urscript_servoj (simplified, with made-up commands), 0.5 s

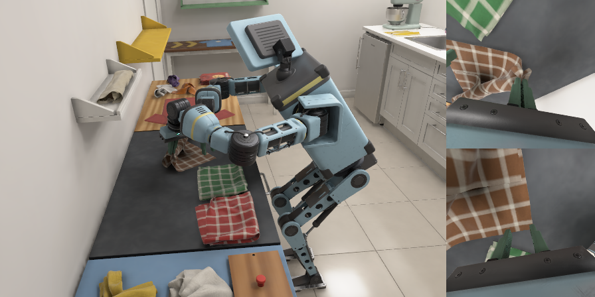R joints 122 2 -85 84 87 -96 136, 488 63 847, 1 -2 -100, -81 -59 1, 38. L joints 122 36 -74 85 -96 86 -8, 637 175 914, 24 -21 -95, 82 57 9, 3. Torso joints 304. Base. Camera 481 1492 1600, -4 -88 -46, -100 6 -4
right: servoj([2.1290, 0.0281, -1.4845, 1.4629, 1.5224, -1.6721, 2.3694])
right: rq_move(168)
left: servoj([2.1236, 0.6232, -1.2942, 1.4873, -1.6700, 1.5019, -0.1324])
left: rq_move(249)
set_torso([0.304])
set_base([0.000, 0.000, 0.0000])

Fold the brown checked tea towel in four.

right: servoj([2.0978, 0.0201, -1.4996, 1.4638, 1.4932, -1.6429, 2.3794])
left: servoj([2.1238, 0.6234, -1.2938, 1.4870, -1.6691, 1.5023, -0.1314])
left: rq_move(254)
set_base([0.000, 0.000, 0.0001])
